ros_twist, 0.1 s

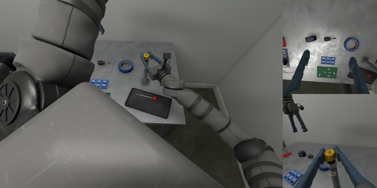R 476 339 225, 41 90 -10, 91 -42 -1, 25. L 394 673 279, 0 0 -100, 53 -85 0, 124. Camera 73 43 651, 40 33 -85, 63 -78 0

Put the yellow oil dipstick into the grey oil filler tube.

right_twist: {linear: {x: 0.001, y: 0.000, z: -0.020}, angular: {x: 0.00, y: 0.00, z: 0.00}}
right_gripper: {position: 0.000}
left_twist: {linear: {x: 0.000, y: 0.000, z: 0.000}, angular: {x: 0.00, y: 0.00, z: 0.00}}
left_gripper: {position: 0.124}
